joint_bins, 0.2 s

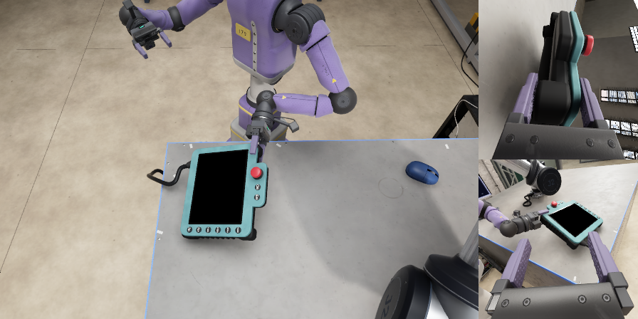R joints 26 42 -1 107 -60 71 -47, 354 -118 333, 20 98 -7, 98 -20 -8, 68. L joints 5 56 -47 131 -38 -90 -15, 333 263 156, 81 52 -27, 39 -13 91, 47. Torso joints 457. Camera 795 635 952, -42 -40 -81, -69 72 0

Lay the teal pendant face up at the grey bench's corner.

128 128 128 128 128 128 128 255 114 110 116 102 86 131 162 135 128
